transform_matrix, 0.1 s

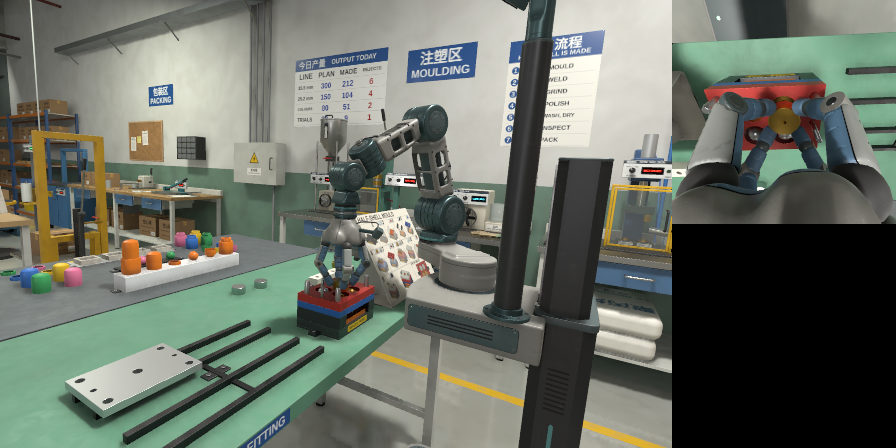R 325 188 930, 0 0 -100, 74 68 0, 37, tips 0 -27 157, 28 0 157, 0 29 158, -28 0 158. Base. Camera -150 972 1207, 53 -83 -15, -84 -54 5
matrix: -0.677 0.736 0.005 0.325 0.736 0.677 0.002 0.188 -0.002 0.005 -1.000 0.930; gripper: 0.037; thumb: 0.000 -0.027 0.157; index: 0.028 0.000 0.157; middle: 0.000 0.029 0.158; ring: -0.028 0.000 0.158
base: 0.000 0.000 0.000

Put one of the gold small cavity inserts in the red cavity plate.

matrix: -0.678 0.735 0.005 0.325 0.735 0.678 0.001 0.188 -0.002 0.005 -1.000 0.918; gripper: 0.022; thumb: 0.000 -0.006 0.147; index: -0.003 0.000 0.140; middle: 0.000 -0.004 0.140; ring: 0.004 0.000 0.140
